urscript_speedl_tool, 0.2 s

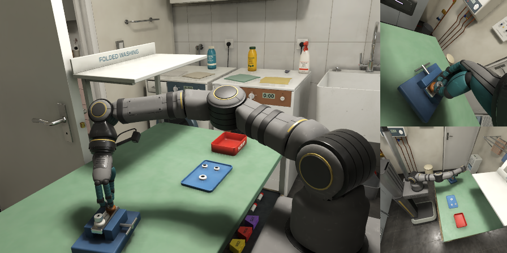R -222 425 623, 1 100 -1, -3 -1 -100, 12, tips 14 26 105, 20 50 105, 6 51 105. Base. Camera 512, -2 36 93, 100 6 0

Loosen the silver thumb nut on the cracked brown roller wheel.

speedl(in_tool([0.002, -0.002, -0.044, -0.01, 0.00, 0.39]), a=5)
rq_move(255)
set_thumb([0.000, 0.000, 0.000])
set_index([0.000, 0.000, 0.000])
set_middle([0.000, 0.000, 0.000])
set_base([0.000, 0.000, 0.00])
